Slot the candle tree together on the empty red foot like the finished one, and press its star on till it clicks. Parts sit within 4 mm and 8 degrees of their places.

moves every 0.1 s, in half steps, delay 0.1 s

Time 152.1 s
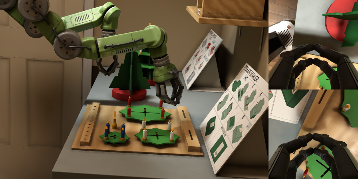C515 R543622650532594505419531450000t518493646i518506646m482507646r482494646e445571635 L478615722499600500597501523000t518508646i518495646m482493646r482507646e401568718

R494510506490480526500 L554530424500452498500
R496508508492480528500 L552530424498452498500m500504498
R496508508492480528500i500497499 L552528428498454498500
R496506506492482524500 L546526436498458498500m500504499
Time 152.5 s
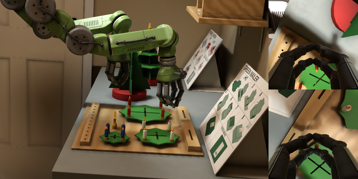C515 R542625651513599502424512436000t518493646i518506646m482507646r482494646e455567637 L490622706499600500583500555000t518508646i518495646m482493646r482507646e412567713

R498504504494486520500 L532518452500470498500m500504499
R498502504498492512500 L518512470500480498500
R496498504500496506500
Ri500496498
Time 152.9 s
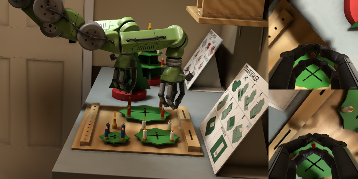C515 R541626652501600500429500430000t518493646i518506646m482507646r482494646e464563639 L497626697499600500571500571000t518508646i518495646m482494646r482507646e420564709

R496496500
hold
L498498500
hold
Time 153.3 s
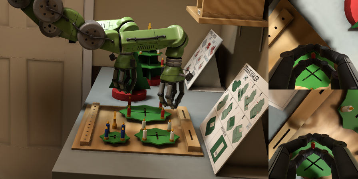C515 R541626652500600500429500429000t518493646i518506646m482507646r482494646e465562639 L497626697500600500571500571000t518508646i518495646m482494646r482507646e420565709

L500498498
R498496500
hold
hold
